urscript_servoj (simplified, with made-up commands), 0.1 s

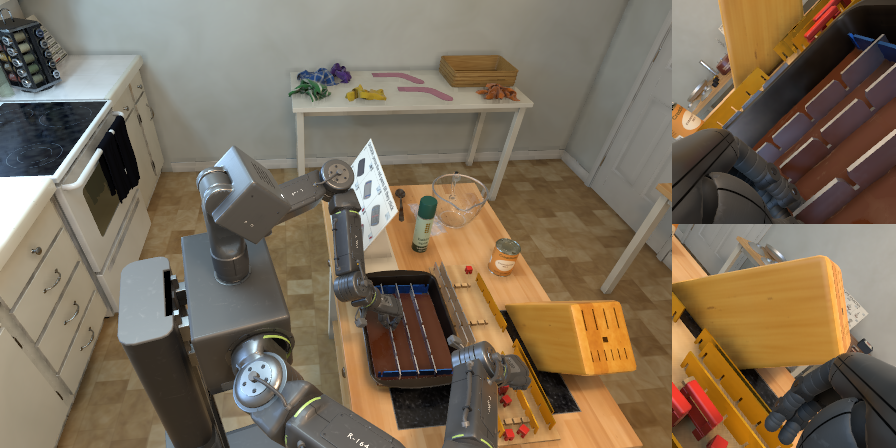R joints 114 62 -122 116 50 -50 70, 561 -254 1063, 17 1 -99, 99 3 17, 13, tips 12 27 104, 20 52 105, 5 52 105, -8 33 55, -18 33 50. L joints 96 24 -122 127 31 -74 110, 437 28 949, 11 2 -99, -98 20 -10, 0, tips 12 -33 105, 20 -44 106, 5 -46 106, -8 -36 47, -18 -35 43. Torso joints 779. Base. Camera 41 -575 1894, 27 72 -64, 94 -33 3
right: servoj([1.9895, 1.0745, -2.1354, 2.0168, 0.8811, -0.8728, 1.2284])
right: rq_move(215)
right: set_thumb([0.012, 0.027, 0.104])
right: set_index([0.020, 0.052, 0.105])
right: set_middle([0.005, 0.052, 0.105])
right: set_ring([-0.008, 0.033, 0.055])
right: set_little([-0.018, 0.033, 0.050])
left: servoj([1.6801, 0.4171, -2.1377, 2.2130, 0.5391, -1.2943, 1.9219])
left: rq_move(255)
left: set_thumb([0.012, -0.033, 0.105])
left: set_index([0.020, -0.044, 0.106])
left: set_middle([0.005, -0.046, 0.106])
left: set_ring([-0.008, -0.036, 0.047])
left: set_little([-0.018, -0.035, 0.043])
set_torso([0.779])
set_base([0.000, 0.000, 0.0000])

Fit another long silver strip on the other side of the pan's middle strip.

right: set_thumb([0.012, 0.026, 0.104])
right: set_little([-0.018, 0.033, 0.049])
left: servoj([1.6784, 0.4158, -2.1381, 2.2116, 0.5381, -1.2944, 1.9226])
left: rq_move(249)
left: set_thumb([0.012, -0.031, 0.104])
left: set_index([0.020, -0.046, 0.105])
left: set_middle([0.005, -0.048, 0.105])
left: set_ring([-0.008, -0.035, 0.047])
left: set_little([-0.018, -0.034, 0.043])
set_base([0.000, 0.000, 0.0003])
